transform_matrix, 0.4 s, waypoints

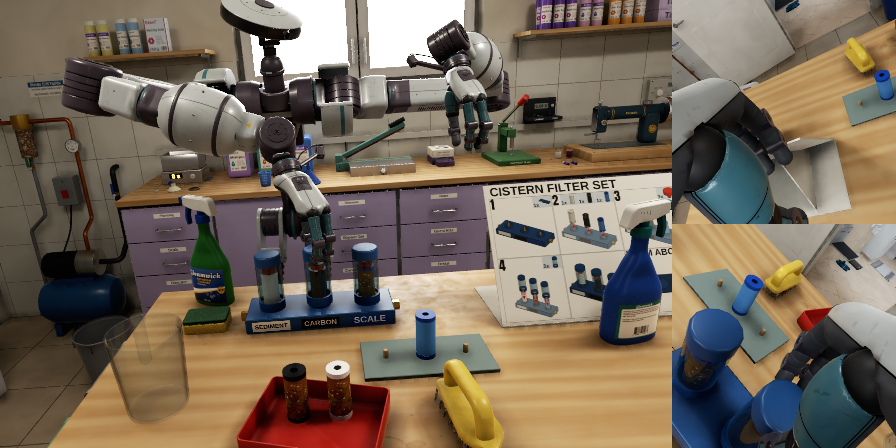R 667 114 164, -1 0 -100, 91 41 -1, 48, tips 22 23 153, 31 93 155, 5 91 154. L 507 474 351, 0 0 -100, -96 -26 0, 46, tips 21 -25 153, 30 -91 155, 5 -92 154. Base. Camera 1613 166 522, -95 0 -31, 2 100 -7
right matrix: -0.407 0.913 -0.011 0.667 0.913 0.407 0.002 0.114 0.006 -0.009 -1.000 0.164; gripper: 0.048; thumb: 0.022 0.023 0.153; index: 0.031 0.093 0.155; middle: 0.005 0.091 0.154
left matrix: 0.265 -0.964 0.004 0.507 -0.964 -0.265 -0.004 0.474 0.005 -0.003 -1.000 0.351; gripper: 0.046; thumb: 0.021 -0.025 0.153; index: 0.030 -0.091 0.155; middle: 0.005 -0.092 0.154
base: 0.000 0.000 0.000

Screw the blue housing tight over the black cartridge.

right matrix: 0.396 0.918 -0.005 0.665 0.918 -0.396 -0.005 0.116 -0.006 -0.003 -1.000 0.164; gripper: 0.034; thumb: 0.026 0.046 0.148; index: 0.030 0.072 0.151; middle: 0.006 0.082 0.152
left matrix: 0.265 -0.964 0.006 0.506 -0.964 -0.265 -0.005 0.475 0.006 -0.005 -1.000 0.352; thumb: 0.021 -0.024 0.153
